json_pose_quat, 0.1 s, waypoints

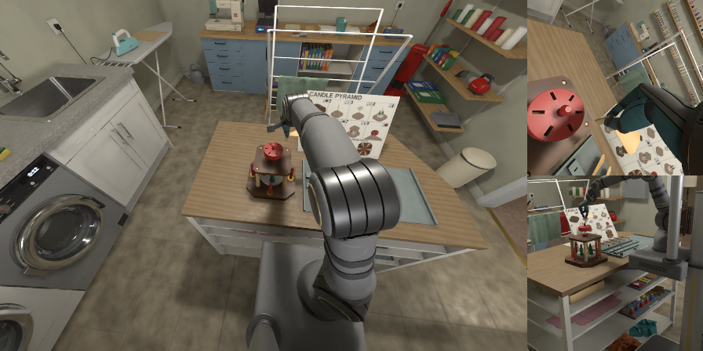R 537 138 256, 5 -16 -99, 97 26 1, 0, tips 12 32 104, 14 44 106, 5 38 53. Base. Camera 11 168 709, 58 6 -81, 11 -99 0
{"arm": {"position": [0.537, 0.138, 0.256], "rotation": [0.066, 0.607, 0.791, -0.047], "gripper": 0.000, "thumb": [0.012, 0.032, 0.104], "index": [0.014, 0.044, 0.106], "middle": [0.005, 0.038, 0.053]}, "base": [0.000, 0.000, 0.000]}

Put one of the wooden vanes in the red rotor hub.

{"arm": {"position": [0.498, 0.156, 0.259], "rotation": [0.062, 0.709, 0.699, -0.060], "thumb": [0.014, 0.040, 0.102], "index": [0.016, 0.035, 0.102], "middle": [0.005, 0.037, 0.054]}}
